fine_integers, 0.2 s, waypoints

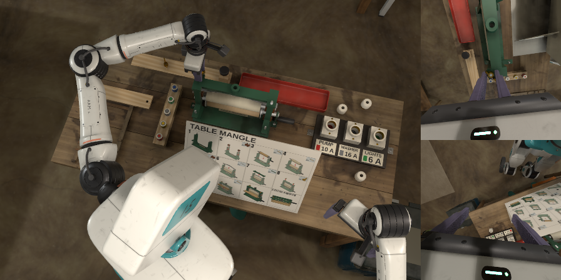R 393 -310 1150, 0 0 -100, 0 100 0, 128. L 493 339 1024, 0 0 -100, -86 -51 0, 24. Base. Camera 94 -146 2214, 21 24 -95, 70 -71 -3
39338,-30969,115024,2,31415,1,12800,49274,33877,102420,-27252,15605,59,2383,0,0,0

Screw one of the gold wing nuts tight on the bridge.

39267,-30943,115012,2,31415,0,12800,49281,33947,102506,-27135,15797,54,5004,6,-5,-3
